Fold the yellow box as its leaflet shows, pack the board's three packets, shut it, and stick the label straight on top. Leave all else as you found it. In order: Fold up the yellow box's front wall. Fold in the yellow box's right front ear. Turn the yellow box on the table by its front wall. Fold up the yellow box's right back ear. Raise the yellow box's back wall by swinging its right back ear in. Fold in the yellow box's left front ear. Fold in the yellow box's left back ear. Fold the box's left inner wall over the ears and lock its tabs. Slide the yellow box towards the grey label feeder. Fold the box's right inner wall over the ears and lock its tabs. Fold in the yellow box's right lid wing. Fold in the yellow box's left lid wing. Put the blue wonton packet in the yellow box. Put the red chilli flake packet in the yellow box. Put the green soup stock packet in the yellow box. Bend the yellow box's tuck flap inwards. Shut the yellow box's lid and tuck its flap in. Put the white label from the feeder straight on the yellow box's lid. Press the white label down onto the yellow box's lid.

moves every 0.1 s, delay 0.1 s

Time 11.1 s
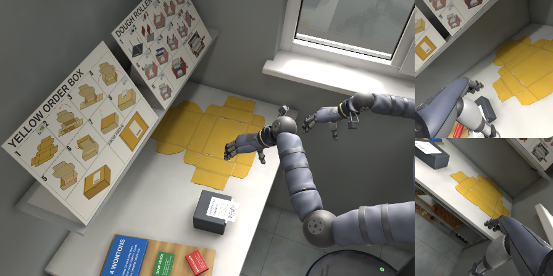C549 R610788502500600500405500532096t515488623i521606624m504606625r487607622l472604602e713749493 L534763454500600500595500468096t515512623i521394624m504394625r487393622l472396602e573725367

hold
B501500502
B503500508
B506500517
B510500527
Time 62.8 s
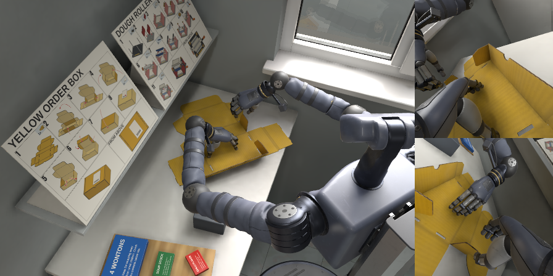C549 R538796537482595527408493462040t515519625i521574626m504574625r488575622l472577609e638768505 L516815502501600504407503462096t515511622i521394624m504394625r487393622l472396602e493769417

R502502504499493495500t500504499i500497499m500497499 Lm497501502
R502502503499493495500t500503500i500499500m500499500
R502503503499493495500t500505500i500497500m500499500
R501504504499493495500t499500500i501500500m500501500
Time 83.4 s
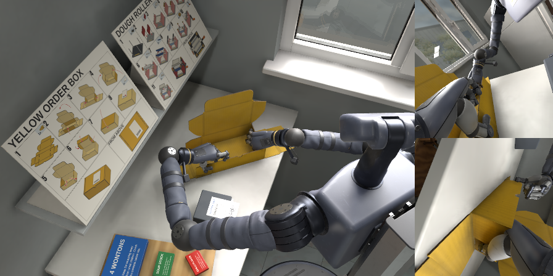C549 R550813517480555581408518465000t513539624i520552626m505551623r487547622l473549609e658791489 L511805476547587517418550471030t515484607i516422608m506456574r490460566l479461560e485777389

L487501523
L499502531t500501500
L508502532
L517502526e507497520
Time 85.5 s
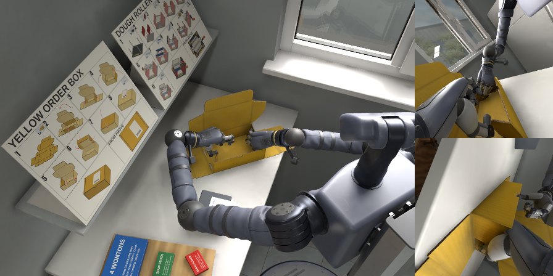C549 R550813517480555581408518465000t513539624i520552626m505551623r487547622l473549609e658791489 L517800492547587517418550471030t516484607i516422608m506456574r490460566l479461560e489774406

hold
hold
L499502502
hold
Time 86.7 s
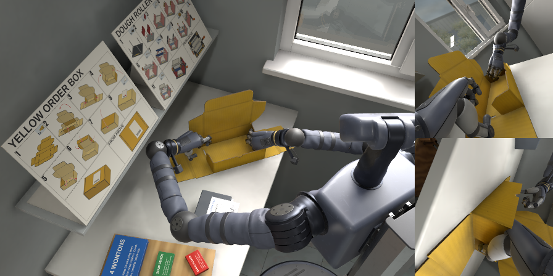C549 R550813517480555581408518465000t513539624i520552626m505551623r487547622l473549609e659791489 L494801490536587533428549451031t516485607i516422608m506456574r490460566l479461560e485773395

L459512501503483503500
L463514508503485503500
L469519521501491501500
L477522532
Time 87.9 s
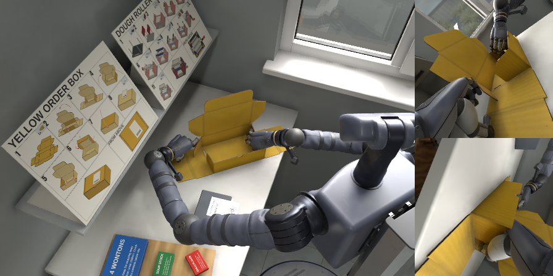C549 R549813517480555581408518465000t513539624i520552626m505551623r487547622l473549609e659791489 L483813499514586549428543445031t516485607i516422608m506456574r490460566l479461560e487777394

L516499494503506511500
L507497495499506509500
L488495490493506506500
L472493485487507503500i500497500
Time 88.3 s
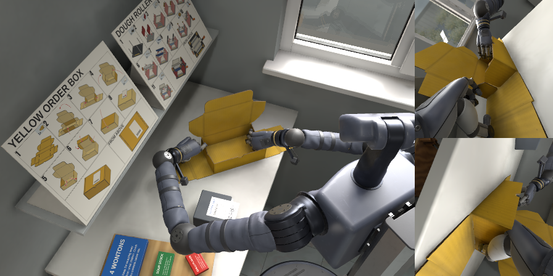C549 R549813517480554581408518465000t513539624i520552626m505551623r487547622l473549609e659791489 L488811495505586551419533452029t516485607i516424607m506456574r490460566l479461560e485777387

L470497488484508501500
L479502494484509499500
L485505497484510499500
L486506497484510499500
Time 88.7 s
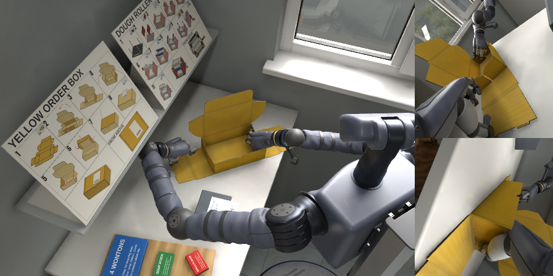C549 R549813517480554581408518465000t513539624i520552626m505551623r487547622l473549609e659791489 L477810488509595529412521458031t516485607i516421607m506456574r490460566l479461560e482769395

L486507496484509499500
L487507497485508499500
L492504499491505500500
L497502501496502500500
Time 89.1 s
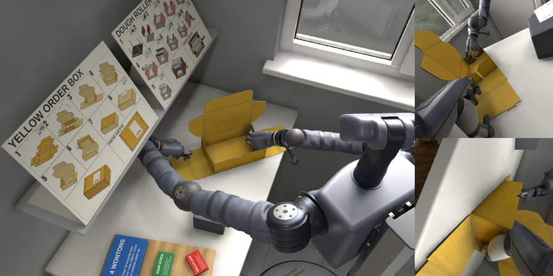C549 R549813517480554581408518465000t513539624i520552626m505551623r487547622l473549609e659791489 L472812484513599506407515466031t516485607i516421607m506456574r490460566l479461560e486760414

hold
hold
L501514499500498500500
L503524494500497500500
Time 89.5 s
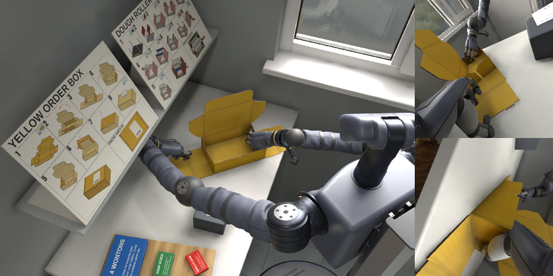C549 R549813517480554581408518465000t513539624i520552626m505551623r487547622l473549609e659791489 L472812484513599505407514467031t516485607i516421607m506456574r490460566l479461560e488758417

L501521495
L500513500500499500500
L502508504
L504507504
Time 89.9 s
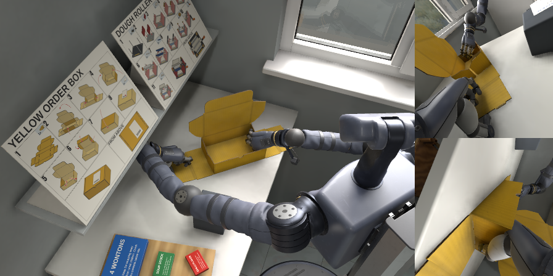C549 R550813517480554581408518465000t513539624i520552626m505551623r487547622l473549609e659791489 L473819481513599505408514464031t516485607i516421607m506456574r490460566l479461560e487763412

L508506505
L510506506
L508506506
Lt500498500
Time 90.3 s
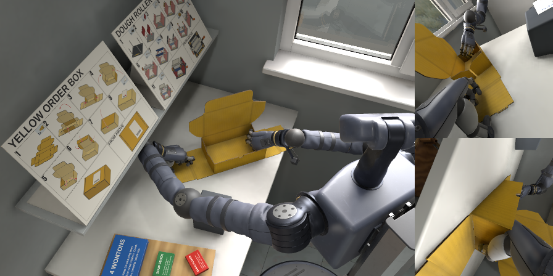C549 R550813517480554582408519465000t513539624i520552626m505551623r487547622l473549609e659791489 L475819482511599505408513463033t516487608i516421607m506456574r490460566l479461560e486765410

L506504505e500499501
R503519504 L506500506500501497500t501496499e501498501
L506496506501501495500t501496499e501499502
L507491506502501493500t501495498
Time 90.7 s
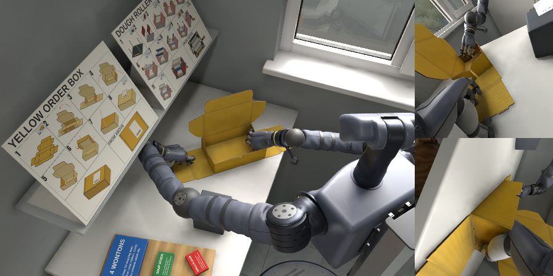C549 R549813517480554582408518465000t513539624i520552626m505551623r487547622l473549609e659791489 L475818482513599505408514463034t516488609i516421607m506456574r490460566l479461560e486764410

L507487506503501492500t500494497
L508486507504500490500t499493496
L509484507504500487500t499492496
R502519503 L510482507505501486500t498493496
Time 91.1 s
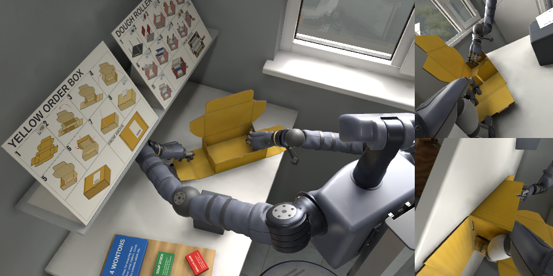C549 R550813517480554582408519465000t513539624i520552626m505550623r487546622l473549609e659791489 L476812482525596511411527464032t517486608i516421607m506456574r490460566l479461560e486763411

L512481508505501486500
L512481509504501487500
L513481509504500489500t499500499
L515480510504500490500t499502500
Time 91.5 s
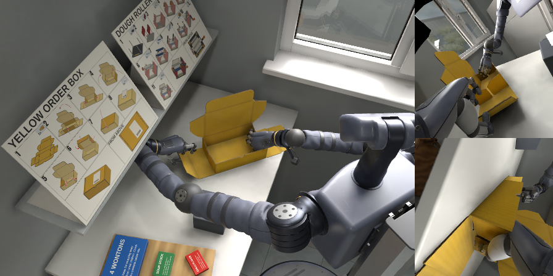C549 R550813517480554582408518465000t513539624i520552626m505550623r487546622l473549609e659791489 L482802485543589517418546468026t516480605i516421607m506456574r490460566l479461560e487762413

L518481510503500490500t499503501
L520482511503501491500t499503501
L521485511503500492500t499503500
L523489512502500493500t499502500e501508495
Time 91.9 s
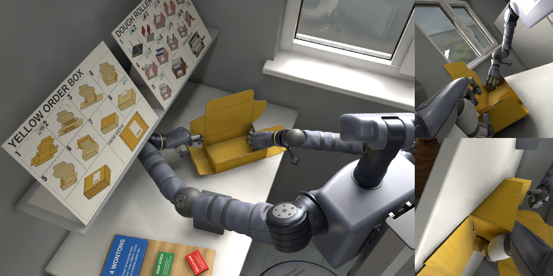C549 R550813517480554582408518465000t513539624i520552626m505550623r487546622l473549609e659791489 L490793488554581522424559471029t515483606i516421607m506456574r490460566l479461560e487765411

L525492513501500495500t500502500
L526495514501500496500
L527499514
L525502513
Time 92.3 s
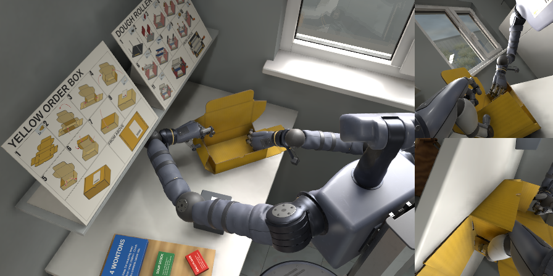C549 R550813517480554582408518465000t513539624i520552626m505550623r487546622l473549609e659791489 L502788493560577524429564472031t515484607i516421607m506456574r490460566l479461560e488769409

L514504509499500501500
L499507503499500503500t501502500
L480508495499500505500
L466508490499500506500
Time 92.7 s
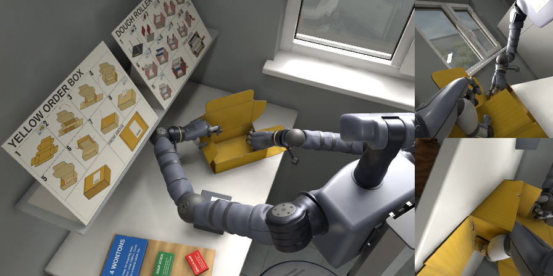C549 R550813517480554582408518465000t513539624i520552626m505550623r487546622l473549609e659791489 L506789494557579523426561472031t515485607i516421607m506456574r490460566l479461560e489771409

L460508488501499509500t501500500
L460509486503499512500t500499500
L460506484505499513500e486488483
L458501482507499513500
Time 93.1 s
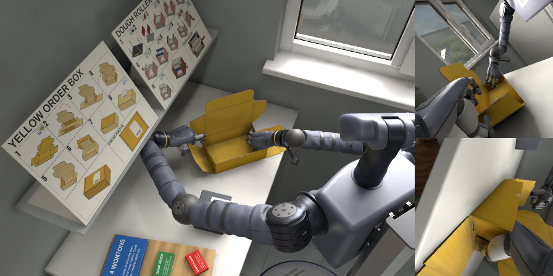C549 R550813517480554582408518465000t513539624i520552626m505550623r487546622l473549609e659791489 L489792487544586526418550472031t516485607i516421607m506456574r490460566l479461560e485767406

L456498479508499514500
L459497479507498514500
L474499488504498509500
L491501498
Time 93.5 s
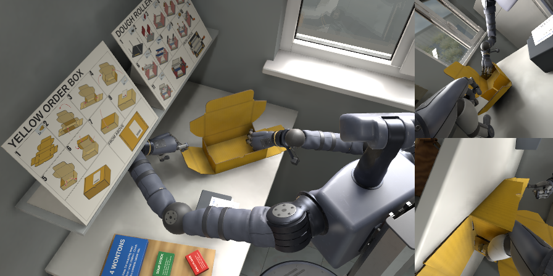C549 R550813517480554582408518465000t513539624i520552626m505550623r487546622l473549609e659791489 L470791477525590537410535475031t516485607i516421607m506456574r490460566l479461560e479762396

hold
hold
hold
Lt501502504i500497506m500500505r500500501
Lt502508512i500489515m499497521r500502512l500501504
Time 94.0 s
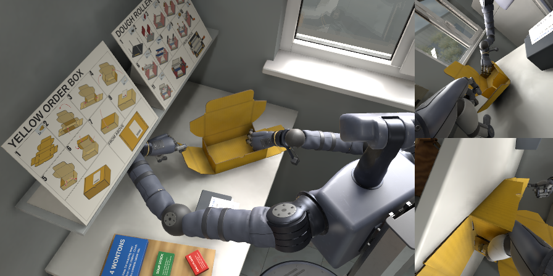C549 R550813517480554582408518465000t513539624i520552626m505550623r487546622l473549609e659791489 L470791477524590537410534475031t516485607i516421607m506456574r490460566l479461560e479762394

Lt500518516i502478516m498477542r498488541l501500525
Lt497523511i504478509m498445544r496461553l497477546
Lt499518504i505488502m499448528r497435540l492442539
Lt500510500i503496500m500465508r500452516l491440518
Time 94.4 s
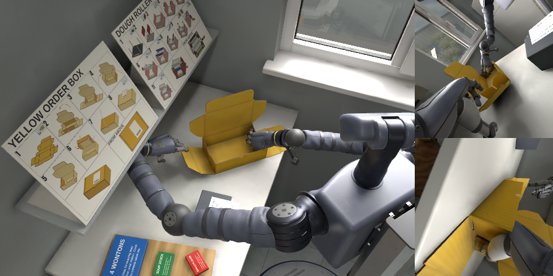C549 R550813517480554582408518465000t513539624i520552626m505550623r487546622l473549609e659791489 L470791477524590537410534475071t516502624i518398625m504435617r488450607l479460587e479762394

Lt500504499m500483500r501475500l496463499
Lr501488498l500486495
Ll501492496
Lm500498500r500494499
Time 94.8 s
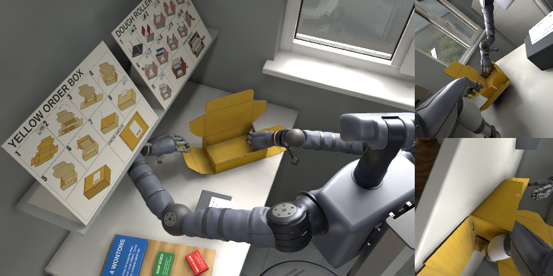C549 R550813517480554582408518465000t513539624i520552626m505550623r487546622l473549609e659791489 L470791477524590537410534475096t515512623i521396625m504396626r488399622l471401605e479762394

hold
hold
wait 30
L490515498499499503500t500491502i500505501m500505500r500505500l500504502
L482526494497498507500t500487502i500509501m500509500r500509500l500507504
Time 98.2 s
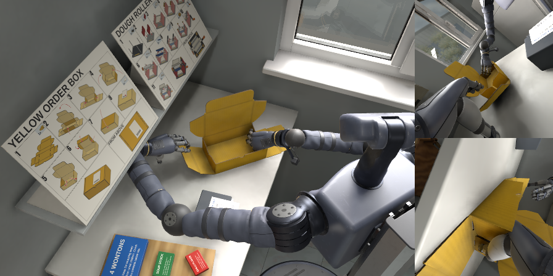C549 R550813517480554582408518465000t513539624i520552626m505550623r487546622l473549609e659791489 L470791477524590537410534475096t515512623i521396625m504394626r488393621l472396603e479762394

L485528495497498506500t500485501i500510500m500511500r500512500l500510505
L494523499t500494500m500511500r500512500l500505502
L509517506501501497500t500497500i501502498m500504500r500505500l500504502
L522511513503503492500t500498500i501498499m500505500r500504500l500502501
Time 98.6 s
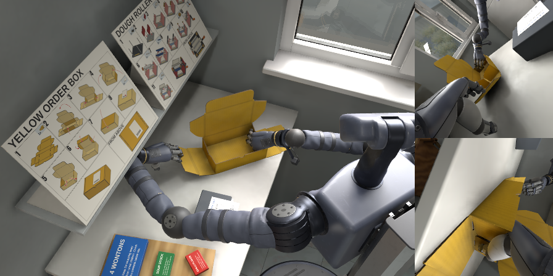C549 R550813517480554582408518465000t513539624i520552626m505550623r487546622l473549609e659791489 L464801474516592535408527472074t515497625i520411627m504405626r488406622l472406608e479764393

L527508515503504489500t500497500i500499500m500500499e507509507
L527506514503504488500t500490500i500503500m500502500r500504500l500502501
L522505512503503486500t500496500m500505500r500505500l500505501
L518504510502503484500t500497500r500505500
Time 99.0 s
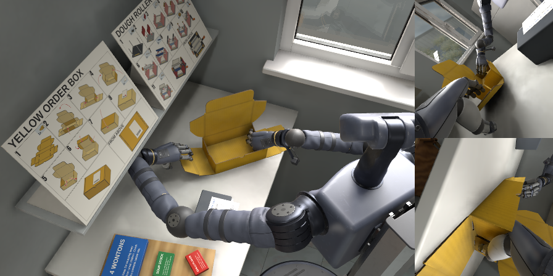C549 R550813517480554582408518465000t513539624i520552626m505550623r487546622l473549609e659791489 L476804479531587538412542478070t515494625i521409626m504409625r488410622l472409609e482768396

L515503508501504483500t500499500i500503500m500505500r500504500l500503500
L515502508501504482500t500500499i500499500m500500499r500501500l500499500
L516502509500504482500t500494500i500502500m500501500
L516502510498503482500t500501500i500499500l501500500
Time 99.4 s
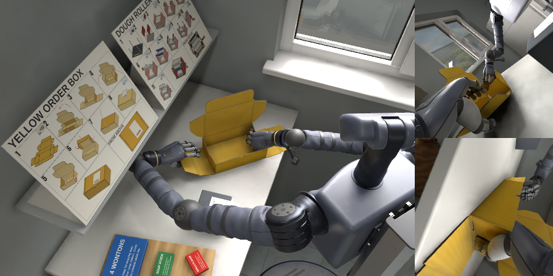C549 R550813517480554582408518465000t513539624i520552626m505550623r487546622l473549609e659791489 L485804482555574539424564485062t515490625i521413626m504414625r488415622l472413609e487771405

L518501511495502483500t500496500i500503500m500503500l500501500
L520501512493502486500t500492500i500505500m500504500r500502500l500502500
L520497512492501495500t501485498i500508499m500505499r500505500l500504500
L519492512492500503500t501484498i500508500m500504500
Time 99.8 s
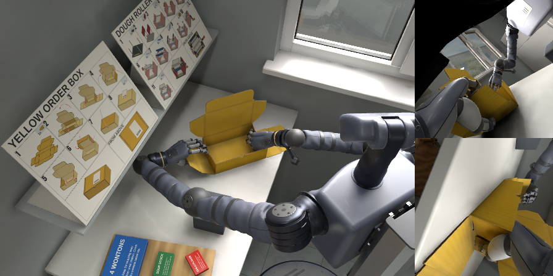C549 R550813517480554582408518465000t513539624i520552626m505550623r487546622l473549609e659791489 L494803485573560533442580483056t515487624i521415626m504416625r488415621l472414609e494771416

L520492510492499509500t501483497i500507500m500504500
L523495511493499514500t501491499i500502500m500501500e490505479
L520498510493500516500t501495500i500502500m500505500r500506500l500499500
L516501509493500516500t501499500i500499500m500503500r500507500
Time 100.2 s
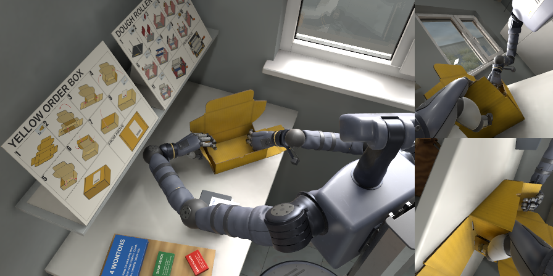C549 R550813517479554582408518465000t513539624i520552626m505550623r487546622l473549609e659791489 L502800488566570526435571474042t514479624i521423626m504421625r488420622l473417609e491776407

L511503508494500517500t501498500i500499500
L509505507494500517500t501496500i500498500l500499500
L506507506494500516500t501496500
L504510506494500516500t501500500i500501500r500497500l500501500
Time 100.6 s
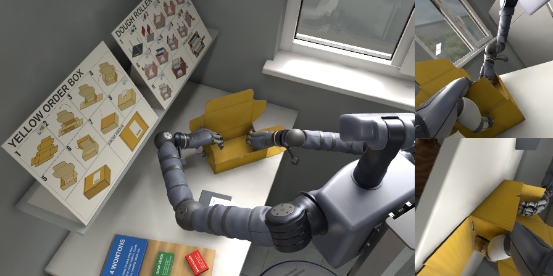C549 R550813517479554582408518465000t513539624i520552626m505550623r487546622l473549609e659791489 L508800491542589517417545468046t514485624i521423625m504424625r488426622l473416609e488772404

L502515507496500516500t501496500i500503500r500502500l500509500
L500518508500499516500t501490499i500505499m500502500l500511500
L497522508502499516500t500480497i500509499m500504500
L494527509503499516500t500471494i500512498m500506499
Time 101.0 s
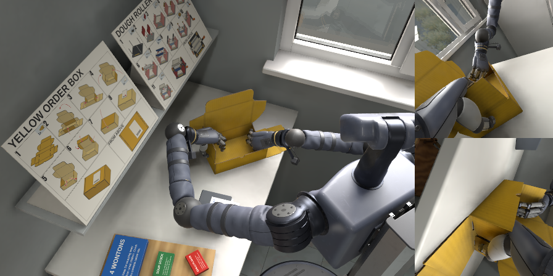C549 R550813517479554582408518465000t513539624i520552626m505550623r487546622l473549609e659791489 L508803492518597514409522465046t517486625i521425625m504424625r488427622l472423610e486770405

L492531509507499515500t499471493i500510498m500505499
L491534509511500513500t498469490i500509497m500505498e498509486
L491536508513502511500t497470491m500503499
L492536507515505508500t495466489i500507498m500507499r500505500l500505500
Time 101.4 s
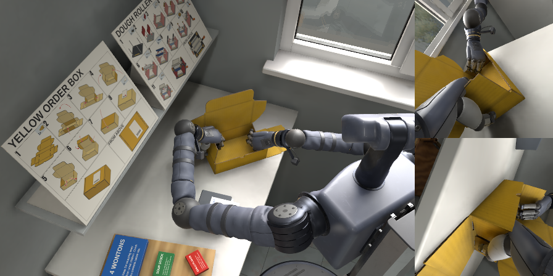C549 R550813517480553582408518465000t513539624i520552626m505550623r487546622l473549609e659791489 L505805496494597522407503463030t524479624i521438623m504431624r488428622l473426609e485767403

L498529507518507506500
L502527507519508506500i500503500
R501519505 L503527507521509507500m500501500
R500519506503501499500 L503527506523510508500
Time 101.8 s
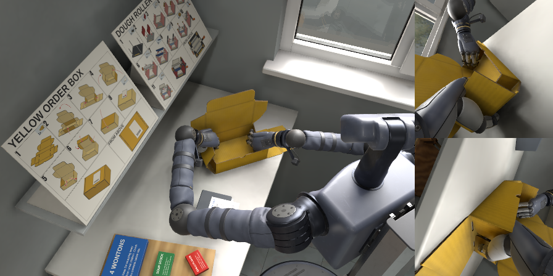C549 R550813517479553582408518465000t513539624i520552626m505550623r487545621l473549609e659791489 L500807497485593534406497465030t528485623i521442622m504437623r488433622l473431609e484769399

R499519506 L503526504521510507500
L505525503518509506500t490455490i499507498
L507524503516508505500
L508523502515507504500
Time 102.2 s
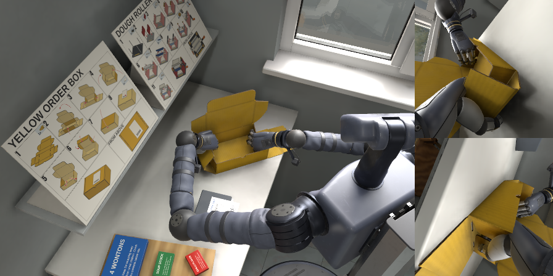C549 R550813516479553582408518465000t513539624i520552626m505550623r487545621l473549609e660791489 L498809500478585547405494468042t532492623i521436624m504436623r488433621l474431609e483771395

L508523502514507504500
L508523502514507504500
L508522502514508502500
L507522502515511499500
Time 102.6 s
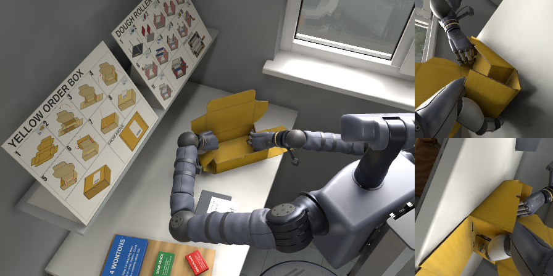C549 R550813516479553582408518465000t513539624i520552626m505550623r487545621l473549609e660791489 L498809500476584549406492467044t532494623i521436624m504435623r488433621l475431609e483772394

L506521502516513496500
L506520502517514494500
L507519502517514494500
L508518502516512496500
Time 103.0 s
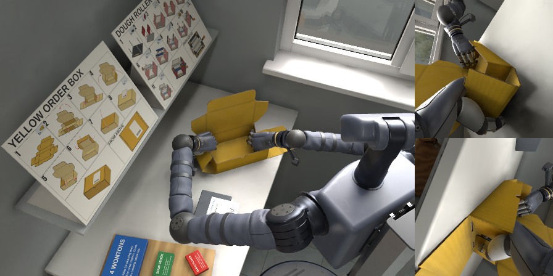C549 R550813516479553582408518465000t513539624i520552626m505550623r488545621l473549609e660791489 L497809500486583554403500474047t537495622i521433624m504433624r488433622l473431609e484773394

L509517503516508499500t483449490r500504499
L510517503516506502500
L511517503517504504500
L511517503519503506500
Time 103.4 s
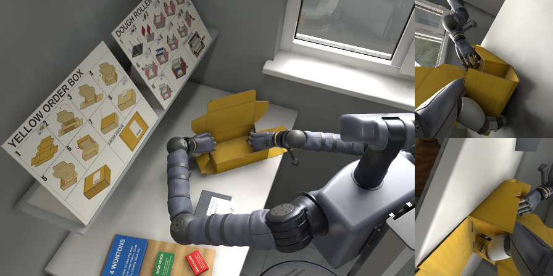C549 R550813516479553582408518465000t513539624i520552626m505550623r488545621l473549609e660791489 L497809500492581558402505480049t541496622i521432625m504432624r488433622l473431609e484774393

L511517502520502507500
L511516502520502506500
L511515502517503504500
hold
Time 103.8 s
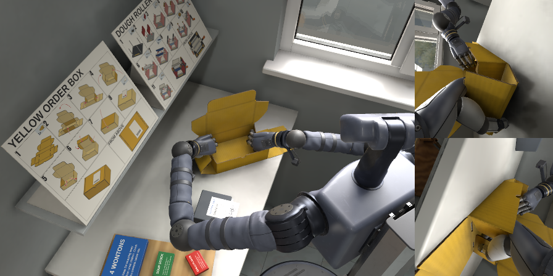C549 R550813516479553582408518465000t514539624i520552626m505550623r488545621l473549609e660791489 L497809500483574565403498477054t541501622i520432624m504432624r488433622l473431609e484776388

L509514503511505501500
hold
hold
hold
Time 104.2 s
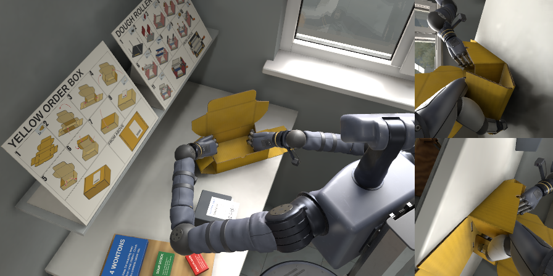C549 R550813516479553582408518465000t514539624i520552626m505550623r488545621l473549609e660791489 L497809500479570568403496474055t537502623i520432624m504432624r488433622l473431609e484777386

R500519506
R502519506
R503519507502502499500
R504519507 Lt493455495i500510497m500504498r500503499
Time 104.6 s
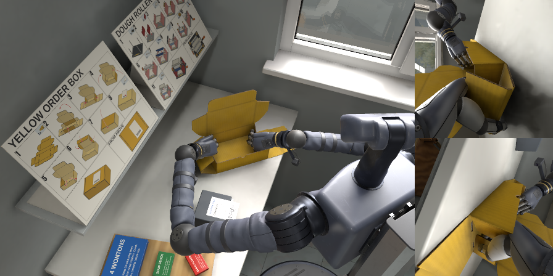C549 R551813516479553582408518465000t514539624i520552626m505550623r488545621l473549609e660791489 L498809500479570569403496474055t536502623i520432624m504432624r488433622l473431609e485777386

R505519507503501499500 L507512502506506499500t496485501i500504499m500501499r500501500
R506519507 L505511502505505500500t500501500i500499500m500499500r500499500l500499500
R507519507502501499500 L504509502505505501500t500502500i500498500m500498500r500498500l500497500
R507519508 L502507501504503500500t499501500i500496500m500496500r500496500l500496500
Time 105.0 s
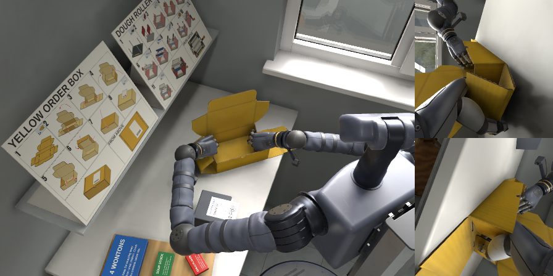C549 R551813517481553583408519467000t513539624i520552626m505550623r487545621l473549609e660792488 L498810500480570569403497475058t538505622i520432624m504432624r487433622l473431609e485777386

R506519507503501499500 L500504501502501500500t499500500i500496500m500495500r500495500l500495500
R506519507 L499502501t493504501i500482501m500483501r500488500l500483500
L497501502500500501500t481501502i500481501m500482501r500482500l500479498e497496498
L496501502499499501500t479499502m500484500
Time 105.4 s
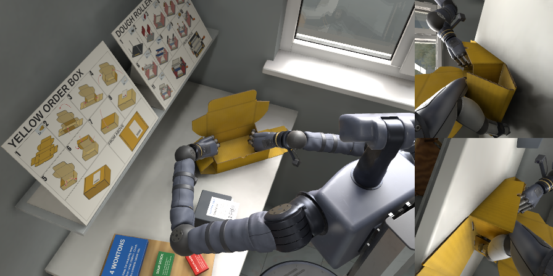C549 R552813517482553583407519468000t513539624i520552626m505550623r487546621l473549609e660792488 L498810500480569569403497476067t538509621i520427624m504427624r487428622l473426610e485777386

L496501503t482497501i500494500m500492500r500488500
L498502503500500500500t493496501
Lt498495501i501499500
Lt501493501
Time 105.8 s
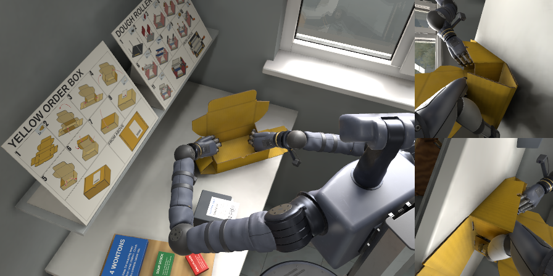C549 R552813517483553583407519468000t513539624i520552626m505550623r487546621l473549609e660792488 L497809500479570569403496475086t515509624i520409626m504408625r487409622l473407608e484776386

L499503503t500493500
Lt500494500
Lt500494500
L500502503499500500500t500493501
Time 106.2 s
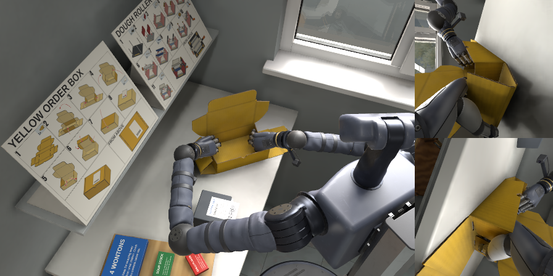C549 R552813517483553583407519468000t513539624i520552626m505550623r487546621l473549609e660792488 L497809500479570569403496475081t515504624i521409625m504408625r487408622l473407608e484776386

L500498501498502497500
L499494500496504494500t501493501
L498490498493505491500
L499487497492506489500
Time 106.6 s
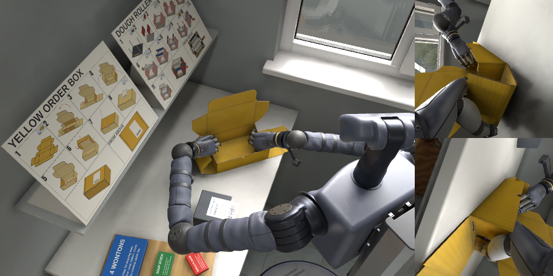C549 R552813517483553583407519468000t513539624i520552626m505550623r487546621l473549609e660792488 L497807499484573567403500477078t514501624i521409625m504408625r487408622l473406608e483775387

L498486497491504488500
L497486496489501487500
L497485496488500487500t500502500
L496485496488500487500t500501500r500502500l500502501
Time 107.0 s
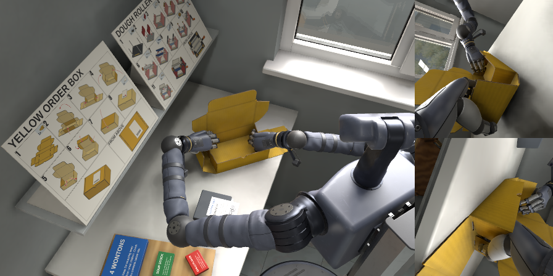C549 R552813517483553583407519468000t513539624i520552626m505550623r487546621l473549609e660792488 L497801495503583556403515482074t515497625i521409625m504408625r487408622l473406608e482772391

L493485495489500487500t500495500i500503500m500502500
L489485493490501488500t500498500i500502500
L484486490492502491500t500495500i500503500m500502500
L480488489493501493500t500501500i499500500
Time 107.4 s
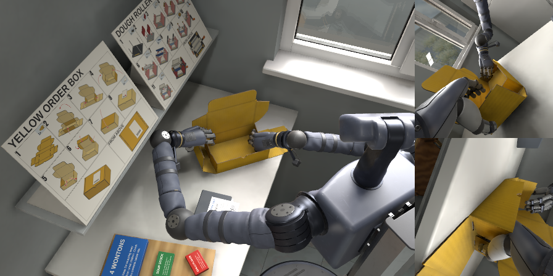C549 R552813517483553583407519468000t513539624i520552626m505550623r487546621l473549609e660792488 L495793490520588542407531479070t515495625i521411625m504409625r487410622l473408608e482768395

L474494489496501496500
L470500490i500499500
L469502491499500501500e495489499
L470503492
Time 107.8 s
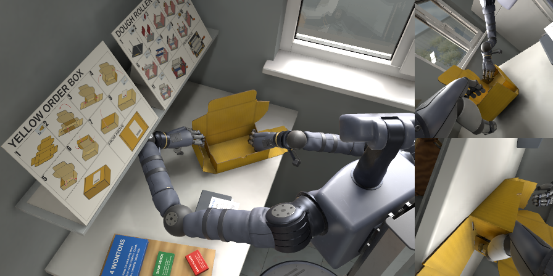C549 R552813517483553583407519468000t513539624i520552626m505550623r487546621l473549609e660792488 L484789484527589537409536479070t515495625i521411625m504410625r487410622l473408608e480764395

L471504492499499502500
L474505493498499503500
L484504497
L495503502
